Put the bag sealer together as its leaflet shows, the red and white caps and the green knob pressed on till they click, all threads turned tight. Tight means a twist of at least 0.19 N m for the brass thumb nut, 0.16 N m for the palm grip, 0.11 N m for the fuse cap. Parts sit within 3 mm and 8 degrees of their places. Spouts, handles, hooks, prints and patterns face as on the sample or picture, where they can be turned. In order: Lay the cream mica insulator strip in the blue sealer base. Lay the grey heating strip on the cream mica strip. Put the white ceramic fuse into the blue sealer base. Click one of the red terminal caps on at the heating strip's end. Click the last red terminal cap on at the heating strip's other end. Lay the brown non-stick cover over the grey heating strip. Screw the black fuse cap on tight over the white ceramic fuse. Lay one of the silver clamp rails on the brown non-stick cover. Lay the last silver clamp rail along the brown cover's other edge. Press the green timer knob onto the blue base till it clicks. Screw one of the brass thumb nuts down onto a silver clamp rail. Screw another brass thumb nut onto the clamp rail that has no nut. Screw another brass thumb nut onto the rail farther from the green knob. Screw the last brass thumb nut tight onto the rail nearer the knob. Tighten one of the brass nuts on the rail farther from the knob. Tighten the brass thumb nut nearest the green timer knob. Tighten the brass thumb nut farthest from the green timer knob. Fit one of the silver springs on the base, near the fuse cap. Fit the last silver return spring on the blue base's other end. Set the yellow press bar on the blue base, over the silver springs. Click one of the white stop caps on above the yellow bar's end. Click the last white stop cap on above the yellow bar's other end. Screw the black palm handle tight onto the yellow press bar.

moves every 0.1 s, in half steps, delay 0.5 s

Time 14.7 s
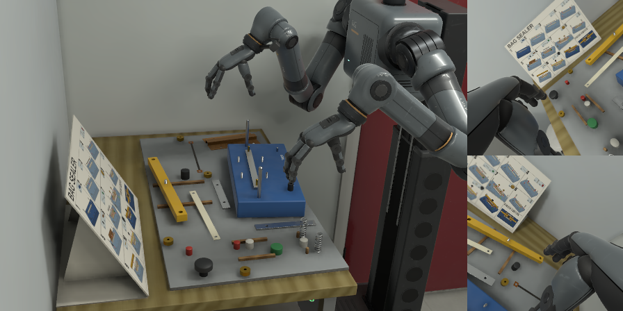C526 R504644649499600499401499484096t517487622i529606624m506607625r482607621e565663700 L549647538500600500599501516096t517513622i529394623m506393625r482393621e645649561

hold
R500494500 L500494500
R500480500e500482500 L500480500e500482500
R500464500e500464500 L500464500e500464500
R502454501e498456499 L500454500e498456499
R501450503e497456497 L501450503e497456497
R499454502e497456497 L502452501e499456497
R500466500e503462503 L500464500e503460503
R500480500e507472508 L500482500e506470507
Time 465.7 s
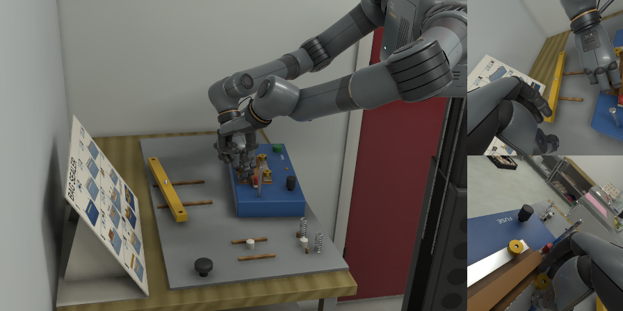C526 R512689617499600500539500408028t517525624i526569625m506569625r487540566e568628692 L507659573500600500583500444028t517476624i526431624m506431624r487460567e581577495

R500500500t500505500m500495500
Rt500505500i500495500m500495500
Rt500499500i500495500m500495500
R500500500500504500500i500497500m500499500
R500500500500516500500t502517495i499493498m500493497r500500499
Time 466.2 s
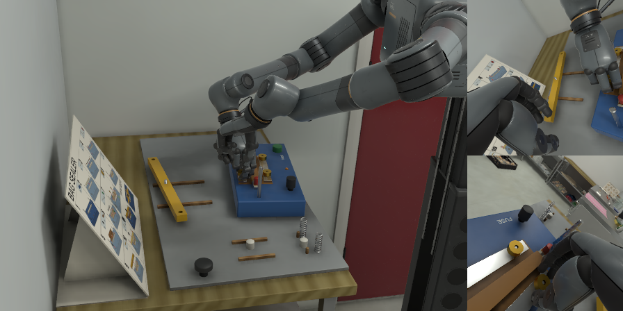C526 R513689616499600500539500408023t517527624i525566625m506567625r487540566e568628693 L507659573500600500583500444028t517476624i526431624m506431624r487460567e581577495

R499500502500530500500t504534486i499486494m500487493r500500497
R499500502498534499500t505539482i499483492m500484491
R500498500498534499500t504531487i499486494m500487494r500500497
R501498498500534500500t505530488r500500497
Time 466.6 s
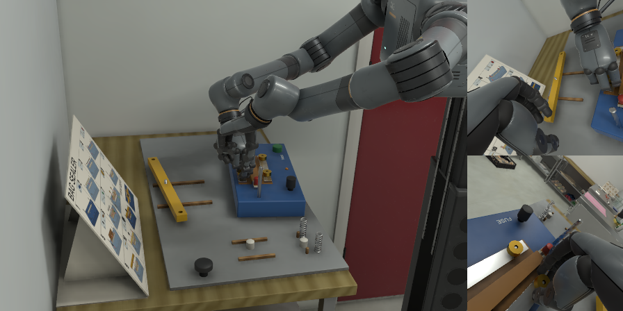C526 R513689616499600500537500407019t516527624i525562625m506562625r487540566e568628693 L507659573500600500583500444028t517476624i526431624m506431624r487460567e581577495

R499498497502536501500i499485495r500500497
R499498497500536500500t506531487i499485494m500486493r500500497
R501498498499534502500t507535484i499483493m500484492r500500497
R501498498499534502500t508539481i498481492m500482491
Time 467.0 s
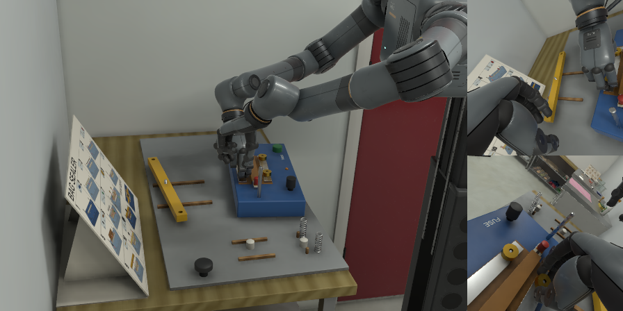C526 R513689617500600499518499402014t515531623i525562624m506562624r487540564e572630696 L507659573500600500583500444028t517476624i526431624m506431624r487460567e581577495

R499498497500534500500t509540479i498480491m500481490r500501498
R498498499500534500500
R498498499500536500500r500501499
R498498499500536500500r500501499
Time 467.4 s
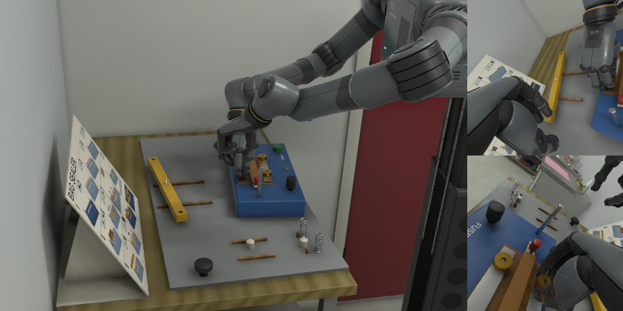C526 R513689617500600499488499401014t515531623i525562624m506562624r487540560e580634699 L507659573500600500583500444028t517476624i526431624m506431624r487460567e581577495

R498498499500536500500
R498498499502536501500
R498498499502532501500
R497498501499520502500t513540479i498481492m500480490r500501499
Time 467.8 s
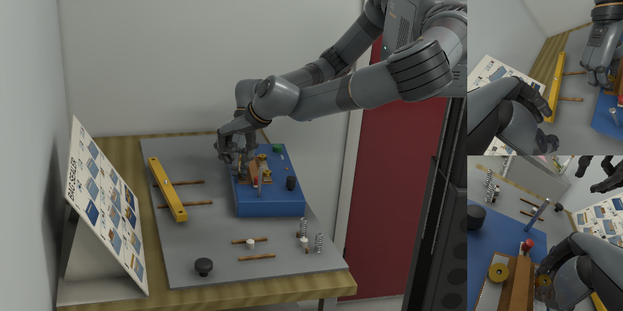C526 R513689616500600499466499406014t514532623i525561624m506562624r487541558e585636699 L507659573500600500583500444028t517476624i526431624m506431624r487460567e581577495

hold
hold
R497490501t510531487i499485495m500484493
R498484499503498499500t503511497i500495498m500494498
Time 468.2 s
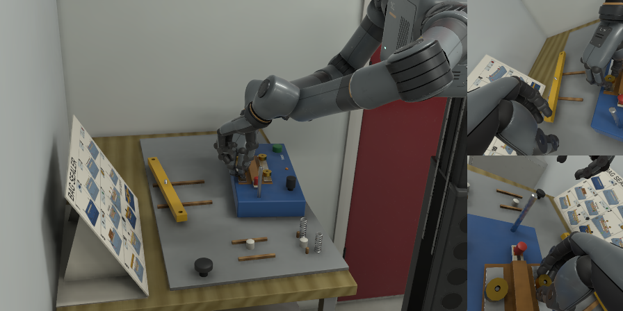C526 R513689616500600499440500420014t512532622i525561624m506562624r487542557e593642696 L507659573500600500583500444028t517476624i526431624m506431624r487460567e581577495

R498484499500496500500t499499500i500500499m500500499
R497486501499488502500t499499500i500501500m500501500
R499488502500452500500t500499500i500501500m500502500
R504500502503414499500t500498499i500502500m500503500e420450525
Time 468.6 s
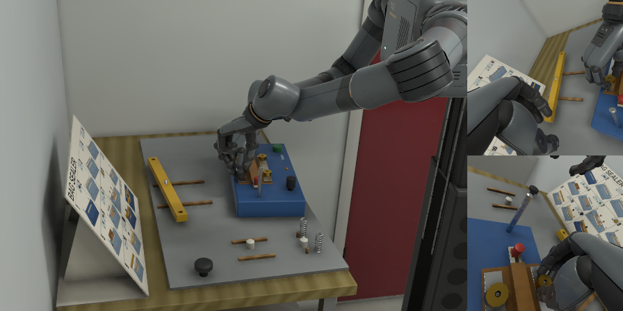C526 R513689616499600499438499422014t513532623i525562624m506563624r486543556e594642695 L507659573500600500583500444028t517476624i526431624m506431624r487460567e581577495

R499504502500396500500t502494500i501505500m500505500r500498504
R497504501499396497500t503496500r500497506
R499500502499412497500t504497501r500498508
R503500499501432498500
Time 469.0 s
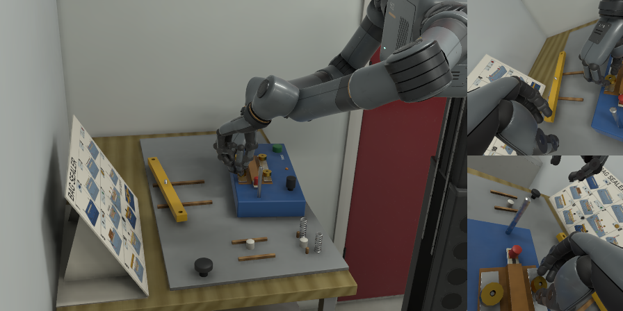C526 R513687616499600499446499416017t512530623i525563624m506563624r486543556e593641696 L507659573499600500583501444028t517476624i526431624m506431624r487460567e581576495

R504506500500462500500r500500504
R504512502r500500503
R503512503501498498500t501501500
hold
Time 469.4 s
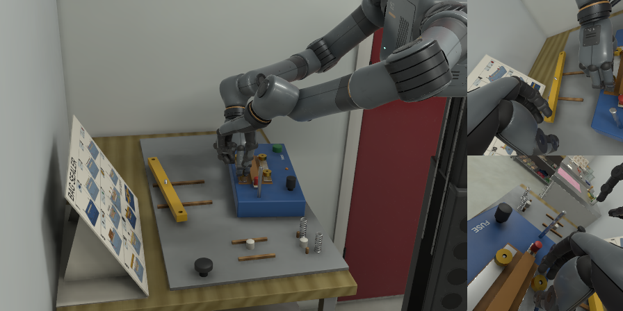C526 R512687617499600500516500401026t514525623i525567624m506568624r487540561e574630698 L507659573500600500583500444028t517476624i526431624m506431624r487460567e581577495

hold
hold
Rt500503500i500499500m500497500
R500498500t500505500i500497500m500495500
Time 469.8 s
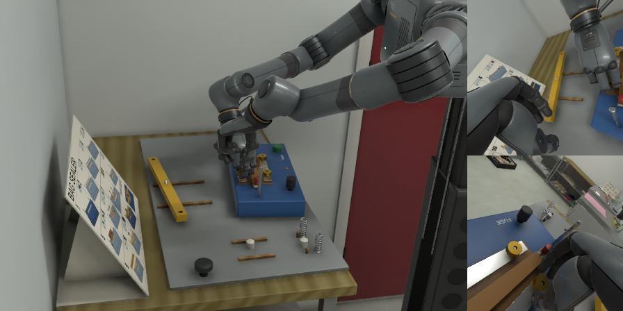C526 R513689616499600500539500408027t516524623i525568624m506568624r487540566e567626694 L507659573499600500583501444028t517476624i526431624m506431624r487460567e581577495

R500498500500502500500
Rt500501500i500497500m500495500
R500500500500502500500t500499500i500497501m500495500
R500500500500504500500i500497501m500499500
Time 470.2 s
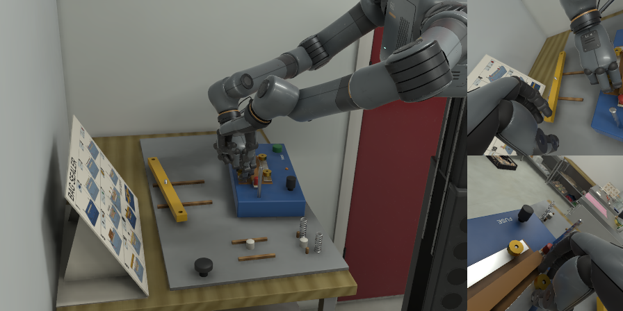C526 R513689616500600500539500408027t517525623i525568624m506568624r487540567e567626693 L507659573500600500583500444028t517476624i526431624m506431624r487460567e581577495

R500500500500516500500i500496500m500501500
R500500500500528500500t500502500i500499500m500499500
R500500500499534502500t501517495i499492497m500491496r500500499
R500500500499536502500t503530489i499486494m500485493r500500497
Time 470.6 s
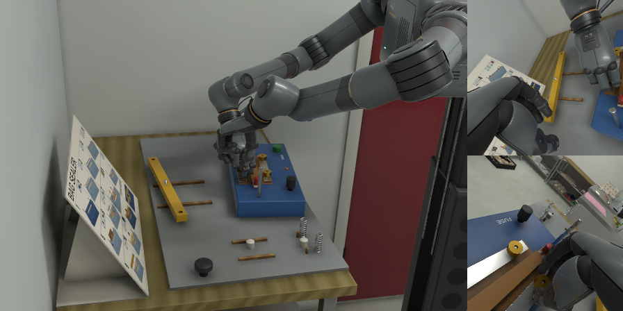C526 R513689616500600500538500408020t517528624i525565624m506563625r487540567e567626693 L507659573500600500583500444028t517476624i526431624m506431624r487460567e581577495

R500500500500536500500t504533486i499483493m500484492
R500498500500534500500t506530488i499485494m500486493r500500497
R500498500500534500500t508533486i499483494m500484492r500500497
R500498500500536500500t510537483i498481493m500481491r500500497
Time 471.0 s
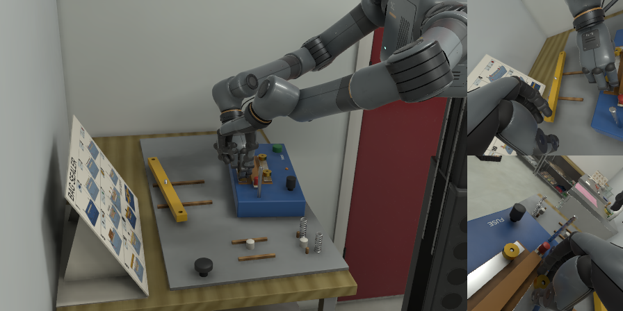C526 R513689616499600500521500402018t516528624i525562625m506561625r487540567e571628696 L507659573500600500583500444028t517476624i526431624m506431624r487460567e581577495

R500498500499536502500t512541479i498480491m500479489r500500497
R498498499499534502500r500500497
R497498501500526500500t515541479
R497498501500516500500i498482492r500501498
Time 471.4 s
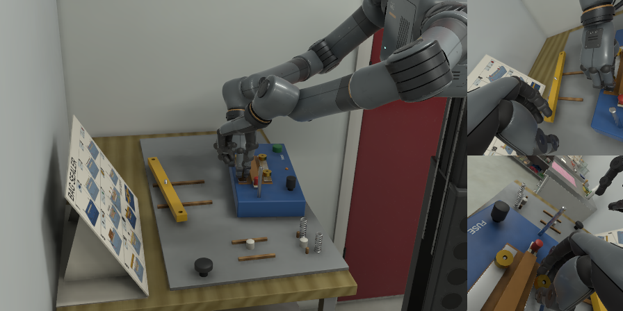C526 R513689616500600500495500400015t512530623i525561624m506561624r487540563e577631700 L507659573500600500583500444028t517476624i526431624m506431624r487460567e581577495

R497498501500514500500
R499498502500514500500
R500498500500512500500t517541479r500501499
R500498500500512500500
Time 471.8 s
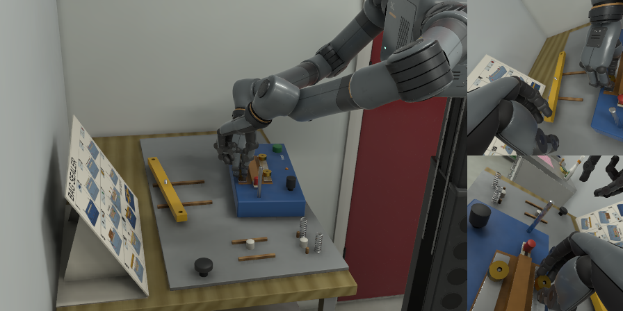C526 R513689616500600499473499404014t510530622i525559624m506561624r487540559e582634700 L507659573500600500583500444028t517476624i526431624m506431624r487460567e581577495

R500498500500514500500
R500498500502514501500t518541478m500478488r500501499
R500498500502514501500
R500500500500514500500
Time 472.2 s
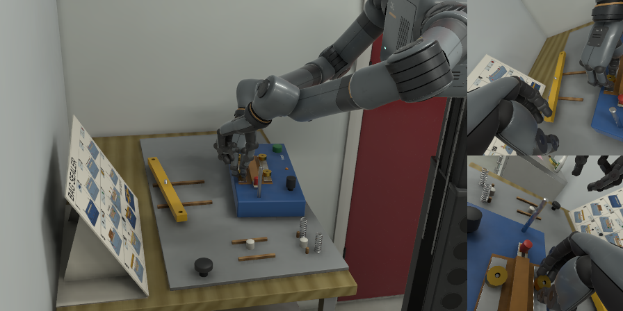C526 R513689616500600499464499407014t510530622i525560624m506561624r487541558e585636700 L507659573500600500583500444028t517476624i526431624m506431624r487460567e581577495

R500500500500514500500
R500498500500514500500t508539479i498480491
R500498500500522500500
R500498500500530500500
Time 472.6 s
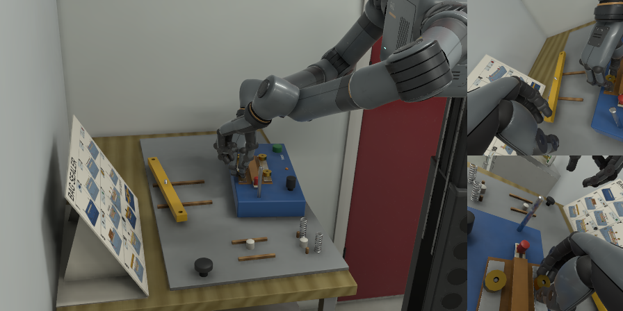C526 R512689616499600500456499410014t513530623i525560624m506561624r486542557e587637700 L507659573500600500583500444028t517476624i526431624m506431624r487460567e581577495

R499498502500522500500
hold
hold
R499500502500500500500
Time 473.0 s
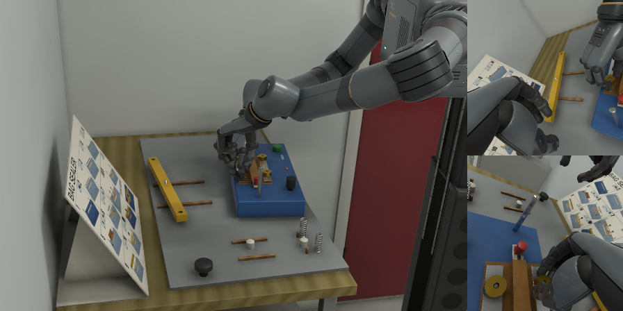C526 R513689616500600499448499415013t520531623i525560624m506561624r486543557e589639699 L507659573500600500583500444028t517476624i526431624m506431624r487460567e581577495

Rt509540480i498481492
hold
hold
hold
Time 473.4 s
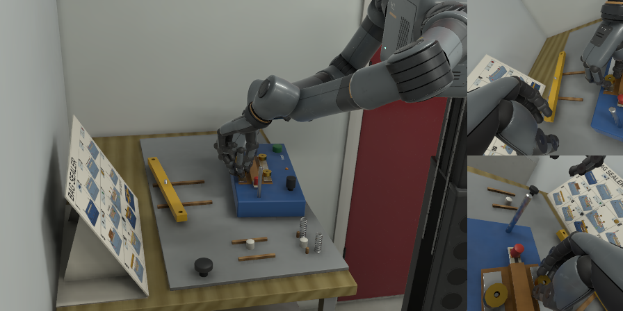C526 R513689616500600499438499421013t518531623i525560624m506562624r486543557e593641697 L507659573499600500583501444028t517476624i526431624m506431624r487460567e581577495

R499494502t507535484i499484494m500480490
R498488504502500501500t503516496i499493498m500491497
R498488504502496501500t500499500i500500499m500499500
R497490503500488500500i500501500m500500499
R498492504500454500500t501499499i500501499m500501499
R500494504500416500500t500499499i500501500m500502499
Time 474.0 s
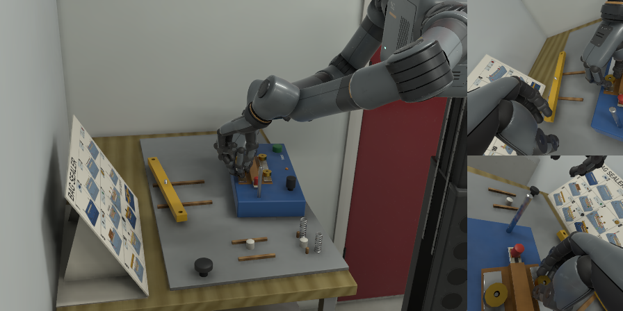C526 R513689616500600499439499421013t518531623i525559624m506562624r486543557e593641697 L507659573499600500583501444028t517476624i526431624m506431624r487460567e581577495

R498500504501398498500t500496500i500503500m500504500e410444505
R497502501499398497500i501506500m500505500r500499505
R501500498499414497500t499497501i501505500r500497506
R503498499498434499500i500505500m500502500r500498507
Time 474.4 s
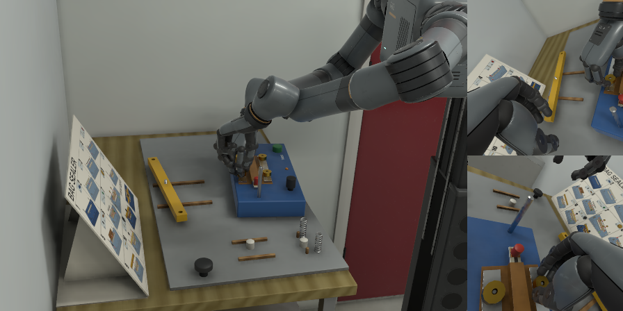C526 R513688616500600500447499415018t518528623i525562624m506563625r486543557e591640698 L507659572500600500583501444028t517476624i526431624m506431624r487460567e581577495

R504504500498462499500i500501500r500499505
R502512501i500499500r500500504
R502510501500498500500
Rt500501500
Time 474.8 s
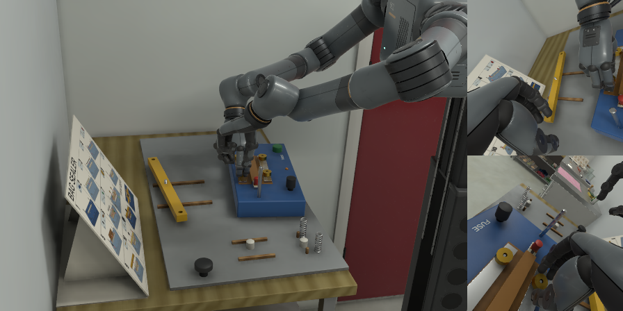C526 R512688617499600500516500401026t518525623i525568624m506568625r487542559e573629699 L507659573500600500583500444028t517476624i526431624m506431624r487460567e581577495

R500500500r500500501
hold
Rt500503500i500498500m500497500
Rt500505500i500496500m500495500
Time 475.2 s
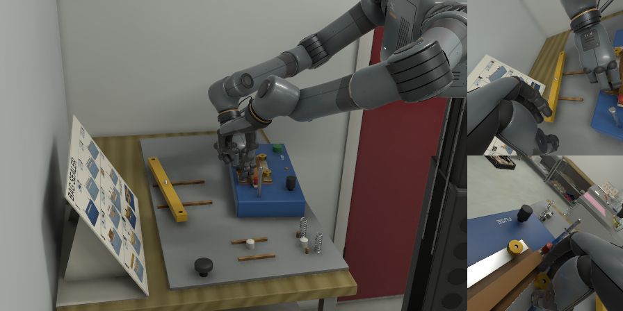C526 R512689617500600499538500408028t517524624i526569624m506569625r487540566e567626694 L507659573499600500583501444028t517476624i526431624m506431624r487460567e581577495

R501500498t500505500i500496500m500495500
Rt500505500i500496500m500494500
Rt499500500i500496500m500494500
R500500500500502500500i500496500m500499499
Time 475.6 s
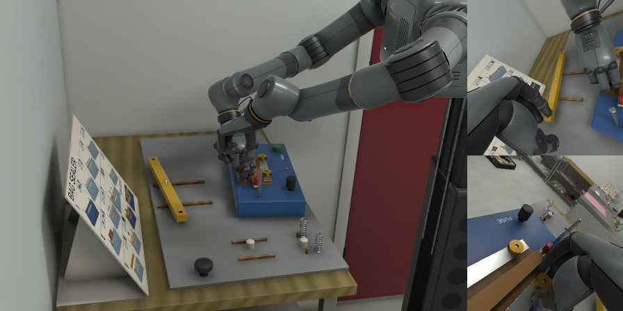C526 R512689617499600500539500408027t517525624i526569624m506569625r487540567e567626694 L507659573500600500583500444028t517476624i526431624m506431624r487460567e581577495

R500500500500504500500t500500499i500495500m500500499
R499500502500514500500t501509498i500497499m500495498
R497500501500526500500t503525492i499490496m500486495r500500497
R499500502500530500500t503529490i499489495m500485494
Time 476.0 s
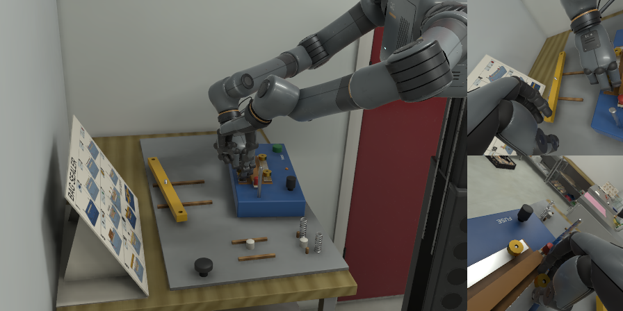C526 R512689617499600500539500408019t517528624i525564625m506564625r487540567e567626694 L507659573500600500583500444028t517476624i526431624m506431624r487460567e581577495

R500498500500530500500t503530488i499487495m500485493r500500497
R498498499500530500500t505533486i499484494m500483492r500500497
R498498499500530500500t507536483i499483493m500481490r500500497
R498498499500532500500t509540480i498481492m500479489r500500497
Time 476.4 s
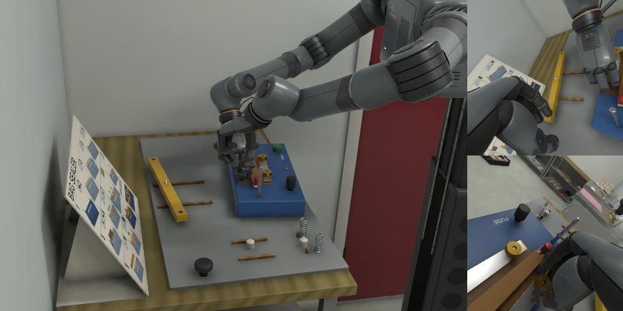C526 R513689616500600500531500405017t517528624i525562625m506562625r487540567e568626695 L507659573500600500583500444028t517476624i526431624m506431624r487460567e581577495

R496498498500532500500t511541479i498481492m500478488r500500497
R496498498499532502500
R496498500501532503500t513541478r500501497
R496498500502532501500
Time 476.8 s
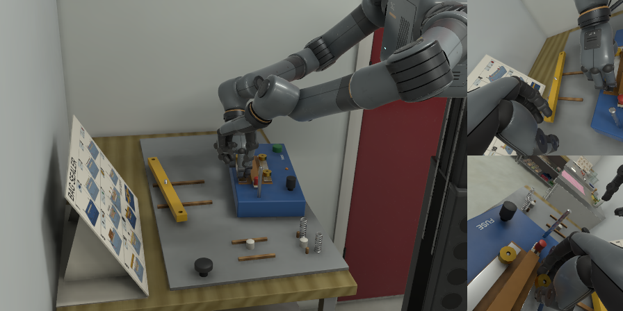C526 R513690617500600500509500400014t514531623i525561624m506561625r487540563e573629698 L507659573500600500583500444028t517476624i526431624m506431624r487460567e581577495

R494498499500530500500t516541478m500476487
R493498501499520502500t518541478r500501499
hold
Rt520542478r500501499
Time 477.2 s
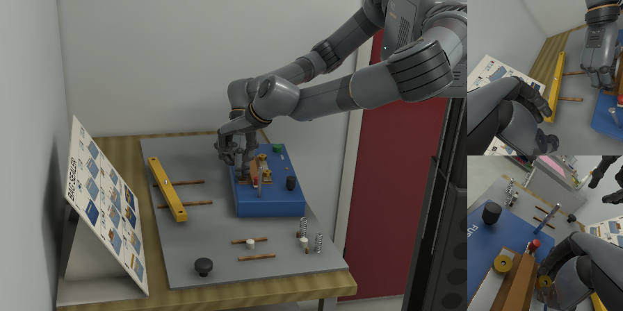C526 R513689616500600500483500401013t509531623i525559623m506562625r487540559e579632701 L507659573499600500583501444028t517476624i526431624m506431624r487460567e581577495

hold
R498500499500500500500
Rt520542477r500501500
hold
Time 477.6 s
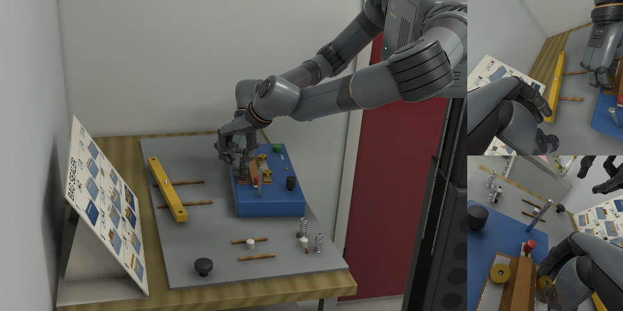C526 R513690616500600499470499405013t508531622i525558623m506562625r487542557e582634701 L507659573499600500583501444028t517476624i526431624m506431624r487460567e581577495

hold
R500500500500500500500t520543477
hold
hold
Rt520543477
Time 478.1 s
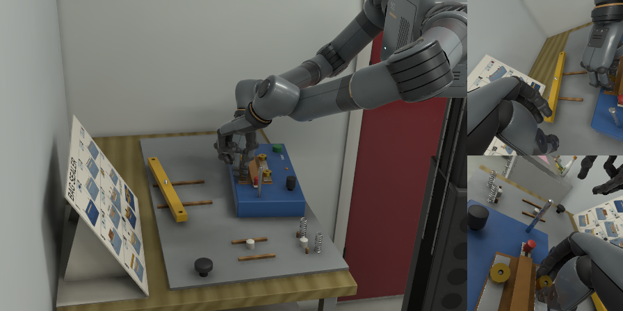C526 R513690616500600499471499404013t509531623i525558623m506562625r486543556e583634701 L507659573499600500583500444028t517476624i526431624m506431624r487460567e581577495

Rt519542478i499484493m500477488
R498500499500504500500t510522493i499492497m500488495 L503498493
R495498502502506501500t494499500i500501500m500499500 L506498481
R492498507503506499500t488485504m500503500 L508498462
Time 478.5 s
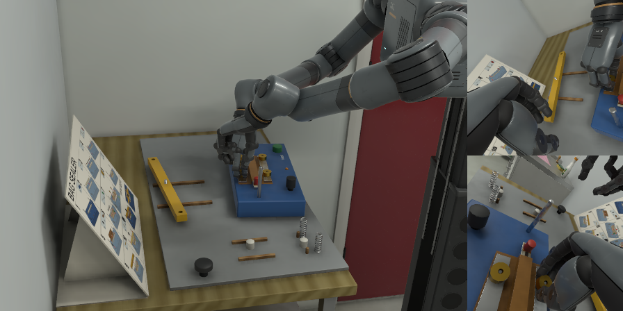C526 R513689616499600499472499404013t511531623i525559623m506562625r486543557e582634701 L507659573500600500583500444028t517476624i526431624m506431624r487460567e581577495

Rt488484504i500504501m500504501 L514496445
Rt490486502i500504500m500504500 L517496429
Rt490485502i500504500m500504500 L518496422
R489492515t490479502i501508501m500506500r500498504 L513502433
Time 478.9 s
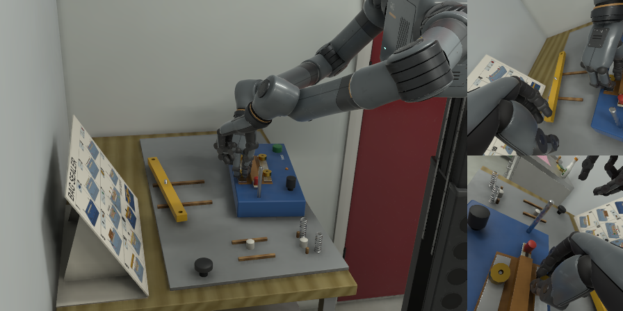C526 R513690615500600499472499404000t528545619i524556623m506560624r486543557e582634701 L507658571499600500583501444028t517476624i526431624m506431624r487460567e583576494

R488476517t488478502m500504500r500499505 L508508453
R491450509501502503500t487481501r500499505 L503508475
R505426494500504500500t497498500r500499505 L500504491
R519416473500506500500t503505500r500499505 L502502496
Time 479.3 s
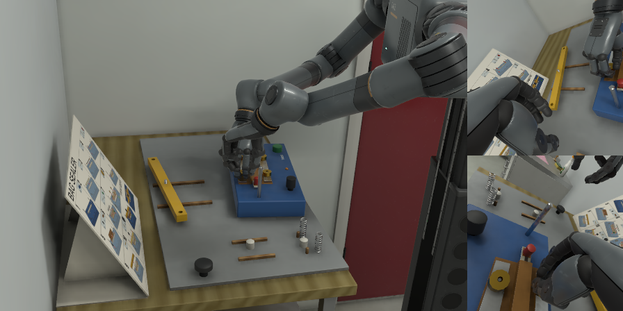C526 R514689614501600499470499405008t524539621i525561623m506564625r486543557e582634701 L511658557499600500583501444028t517476624i526431624m506431624r487460567e593569490

R534418454500510500500t505508500r500499504
R548438434500512500500 L503498497
R557462423500512500500i500501500
R561488420501514498500 L500500500
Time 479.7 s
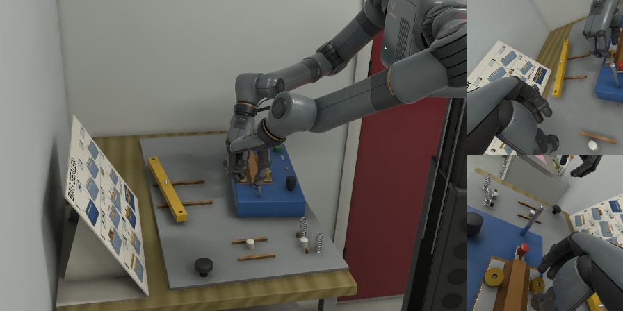C526 R513683616499600500469499405034t513518623i525568624m506569625r487542561e582633702 L513659549499600500583501444028t517476624i526431624m506431624r487460567e597567489

R561506420501514498500
R561520420500514500500 L499500502
R561530420499514502500
R559540424500514500500
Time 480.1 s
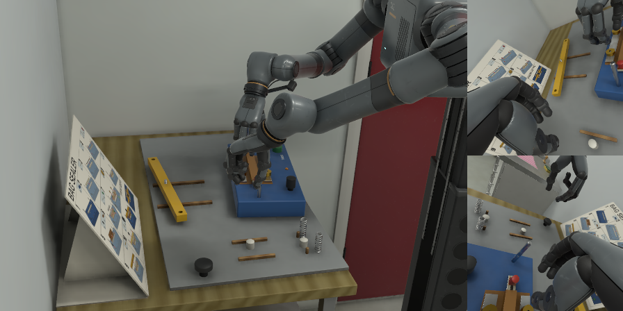C526 R521666605499600499461499408029t516524623i525568624m506569625r487541566e581635698 L513659548499600500583501444028t517476624i526431624m506431624r487460567e597567489

R555546426500514500500
R553556432500512500500
R549566436499512502500
R537566453499510502500
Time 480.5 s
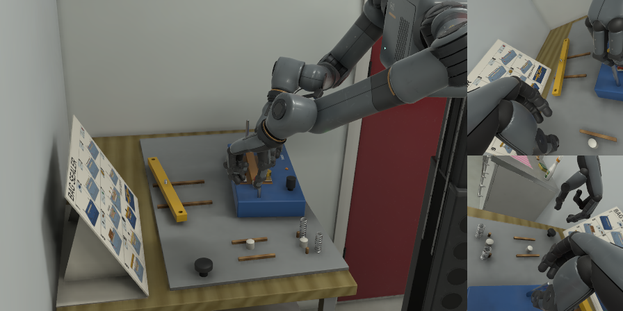C526 R533667589500600500452500412028t517524623i526569624m506569625r487541566e583640689 L513659548500600500583500444028t517476624i526431624m506431624r487460567e597567489

R524558471500506500500
R512540488
hold
R499502502
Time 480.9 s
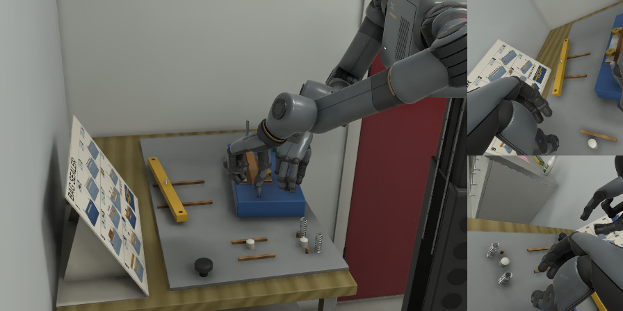C526 R545677573500600500443500418028t517524623i526569624m506569625r487541566e589645676 L513659548499600500583500444028t517476624i526431624m506431624r487460567e597567489

hold
hold
R500510500497502501500
R499524502
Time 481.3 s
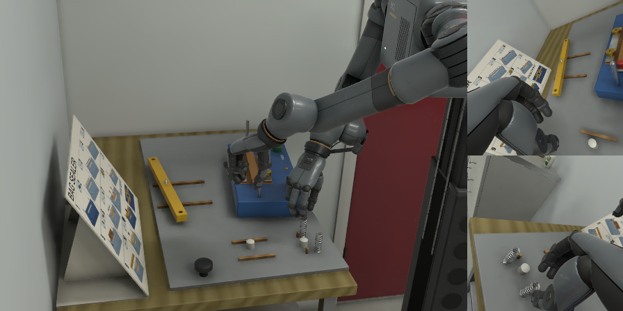C526 R551689565500600501439500421028t517524623i526569625m506569625r487541566e594647669 L513659548499600500583501444028t517476624i526431624m506431624r487460567e597567489

R498532504
R499532502
R499524502
R500514500
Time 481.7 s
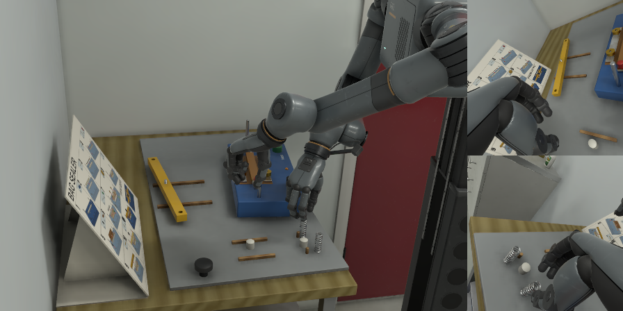C526 R551690565500600500439500421028t517524623i526569625m506569625r487541566e594647670 L513659548499600500583500444028t517476624i526431624m506431624r487460567e597567489

R500508500
R500502500
hold
hold
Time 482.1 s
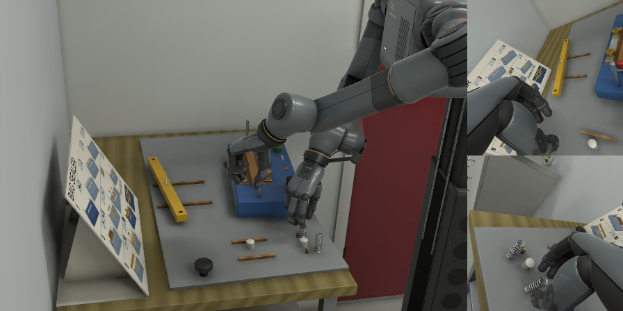C526 R550696566500600499438499421028t517524623i526569625m506569625r487541566e596648670 L513659548499600500583500444028t517476624i526431624m506431624r487460567e597567489

Rt500499500m500499499
Rt500503500i500496500m500494499
Rm500495500 L500500500
Ri500496500m500496500
Rt500503500i500495500m500496500
Rt500503500m500495500
